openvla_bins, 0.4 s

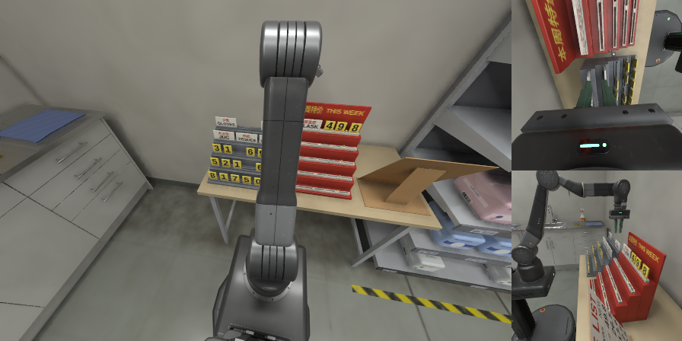R 149 -277 744, 0 69 73, -17 72 -68, 18. Base. Camera 702, 0 -68 -73

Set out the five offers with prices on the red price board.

56 133 143 128 128 128 41 128 128 128
